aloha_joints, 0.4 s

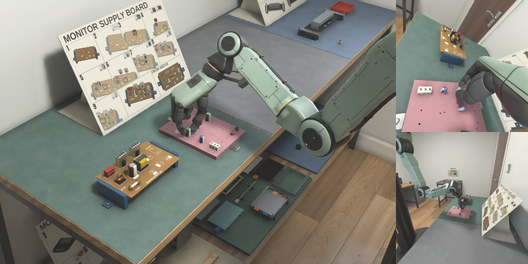R joints 45 17 95 37 -97 -63, 530 -269 39, 2 2 -100, 89 46 3, 2, tips 20 42 148, 22 72 149, 8 53 86, -13 49 77. Torso joints 634. Camera 479 887 876, 2 -81 -59, -100 -6 6
[0.787, 0.305, 1.652, 0.641, -1.694, -1.094, 0.01, 0.020, 0.042, 0.148, 0.022, 0.072, 0.149, 0.008, 0.053, 0.086, -0.013, 0.049, 0.077, 0.634]

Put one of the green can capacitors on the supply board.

[0.777, 0.310, 1.721, 0.635, -1.728, -1.022, 0.00, 0.020, 0.049, 0.146, 0.022, 0.065, 0.148, 0.008, 0.053, 0.080, -0.013, 0.049, 0.072, 0.634]
